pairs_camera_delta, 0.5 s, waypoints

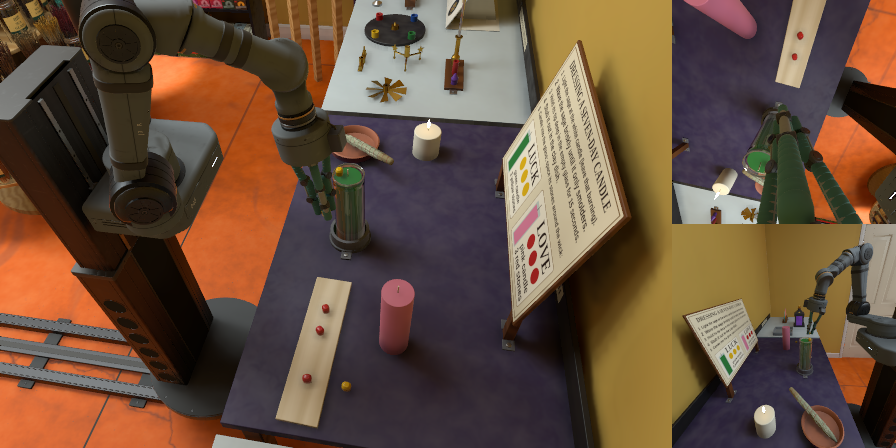R -21 -30 957, 21 73 66, -71 57 -41, 17. Base. Camera 914, -5 -65 -76

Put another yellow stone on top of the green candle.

position x=+43 y=-79 z=+16 rotation rx=+5.3 ry=-9.4 rz=+1.1 grip=-6 | base forward=+0 left=+0 turn_left=+0.0
